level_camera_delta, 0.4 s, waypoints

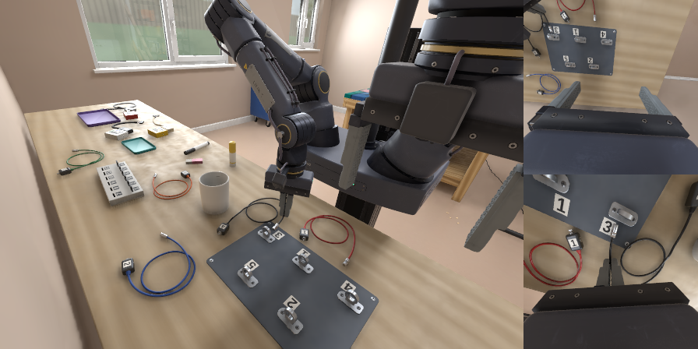R 81 394 484, 0 100 0, -96 0 29, 2. L 149 134 188, 0 100 0, 69 0 -72, 110. Base. Camera 426, 3 51 86, 100 -5 0

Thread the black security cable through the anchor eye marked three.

R491501489499517501498 L500500500500500500500 B500500500
